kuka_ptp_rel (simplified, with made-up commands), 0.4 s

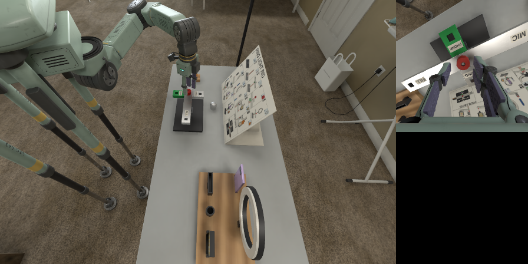R joints -53 98 70 130 70 100 150, 558 -80 924, -1 0 -100, 77 63 -1, 43. Torso joints 615. Base. Camera 364 -641 1475, 22 50 -84, 92 -38 2

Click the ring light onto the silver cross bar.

PTP_REL {A1 13.50, A2 6.64, A3 2.52, A4 -11.57, A5 -10.45, A6 -3.31, A7 -20.59}
